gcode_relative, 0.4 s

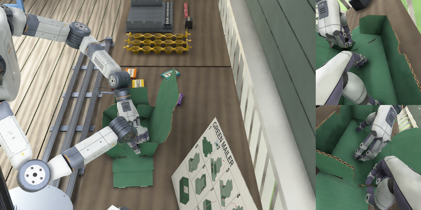R 541 -201 40, 24 -4 -97, 31 95 4, 0, tips 9 35 107, 20 47 106, 7 46 61, -10 43 55, -22 42 51. L 508 -63 15, 1 -3 -100, -14 99 -3, 96, tips 14 11 122, 21 -106 124, 4 -107 125, -13 -107 122, -28 -104 102. Base. Camera 408 -1395 1135, 14 79 -59, 98 -18 -1

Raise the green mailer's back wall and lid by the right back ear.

T2 G91 G1 X0.0 Y0.0 Z0.0 A0.0 B0.0 C0.0 S87.1
T2 M100 (thumb) 1.4 -0.4 0.2
T2 M100 (middle) 1.0 0.6 -0.2
